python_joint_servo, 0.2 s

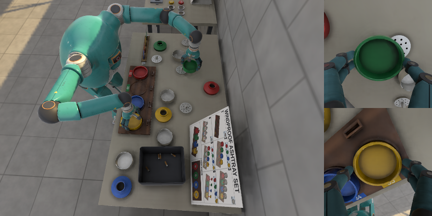R joints 121 103 -104 127 97 -73 151, 393 -348 51, 1 0 -100, -26 -97 0, 103, tips 0 -62 146, 12 58 147, -12 58 147. L joints 104 44 -61 67 -97 98 -144, 625 145 75, 1 1 -100, -99 14 -1, 97, tips 0 60 145, 12 -53 146, -12 -54 146. Torso joints 399. Base. Camera 701 -698 992, -16 45 -88, 95 31 -1
right.servo_j([2.104, 1.804, -1.808, 2.219, 1.692, -1.267, 2.638])
right.gripper.move(0.103)
right.move_thumb(0.000, -0.062, 0.146)
right.move_index(0.012, 0.058, 0.147)
right.move_middle(-0.012, 0.058, 0.147)
left.servo_j([1.818, 0.776, -1.062, 1.170, -1.694, 1.715, -2.514])
left.gripper.move(0.097)
left.move_thumb(0.000, 0.060, 0.145)
left.move_index(0.012, -0.053, 0.146)
left.move_middle(-0.012, -0.054, 0.146)
torso.move(0.399)
base.move(0.000, 0.000, 0.000)

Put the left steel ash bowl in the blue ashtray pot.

right.servo_j([2.138, 1.848, -1.764, 2.191, 1.750, -1.344, 2.576])
right.gripper.move(0.119)
right.move_thumb(0.000, -0.069, 0.146)
right.move_index(0.012, 0.067, 0.147)
right.move_middle(-0.012, 0.067, 0.147)
left.servo_j([1.824, 0.788, -1.040, 1.394, -1.643, 1.769, -2.349])
left.gripper.move(0.082)
left.move_thumb(0.000, 0.040, 0.146)
left.move_index(0.012, -0.037, 0.146)
left.move_middle(-0.012, -0.039, 0.146)
